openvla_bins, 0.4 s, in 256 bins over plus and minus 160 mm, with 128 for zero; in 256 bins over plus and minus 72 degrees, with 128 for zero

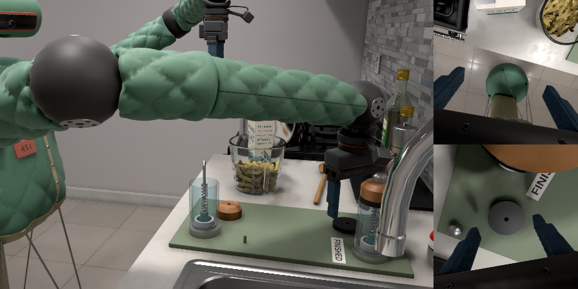R 265 125 821, 0 96 28, -90 12 -42, 74. L -1 -211 1125, -1 96 28, -16 27 -95, 110. Camera 1311, 1 -96 -28

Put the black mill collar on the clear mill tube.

128 129 127 128 128 128 171 128 128 128 128 128 128 255
